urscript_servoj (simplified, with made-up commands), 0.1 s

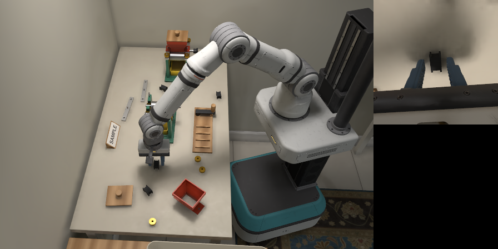R joints -8 46 93 -1 41 -67, 638 65 25, 0 0 -100, 97 -26 0, 38. Torso joints 482. Base. Camera 711 799 1142, -16 -61 -77, -96 26 -1
servoj([-0.1337, 0.8115, 1.6234, -0.0212, 0.7125, -1.1630])
rq_move(168)
set_torso([0.482])
set_base([0.000, 0.000, 0.0000])

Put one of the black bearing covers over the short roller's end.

servoj([-0.1335, 0.8104, 1.6269, -0.0198, 0.7089, -1.1644])
rq_move(226)
